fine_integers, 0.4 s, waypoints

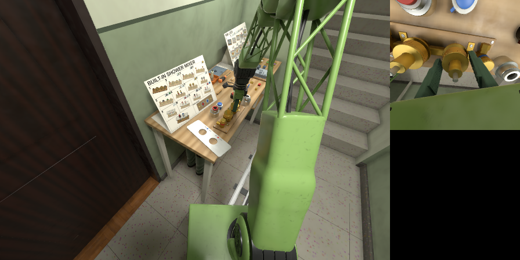R 720 -24 55, 0 0 -100, 98 -17 0, 58. Camera 18 197 641, 66 2 -75, 3 -100 0
72009,-2411,5472,24065,20169,-20,5802

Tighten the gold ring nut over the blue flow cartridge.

72036,-2439,5585,16193,26895,-11,5801
